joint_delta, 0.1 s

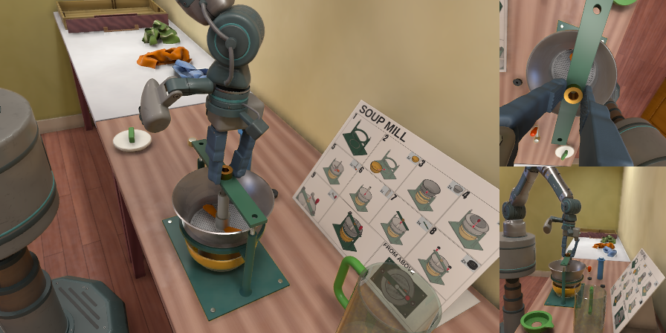R joints 64 38 95 -4 51 -127, 268 -514 1002, -9 4 -100, -91 40 10, 29. Torso joints 256. Camera -125 -855 1413, 66 45 -60, 61 -79 8

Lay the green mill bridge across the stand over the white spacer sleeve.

R501503504500492500471
